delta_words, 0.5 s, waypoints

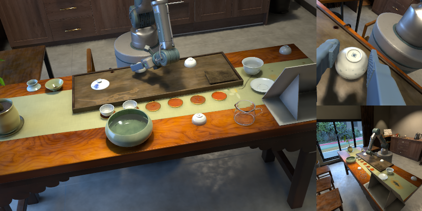R -138 922 1561, -55 49 68, 76 -4 65, 59. Base. Camera 977, -4 61 79, 100 6 0

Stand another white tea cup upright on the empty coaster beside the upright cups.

R right 38 up 22 near 19 tipnear 5 ccw 3 tipright 8 close 8 B500500500
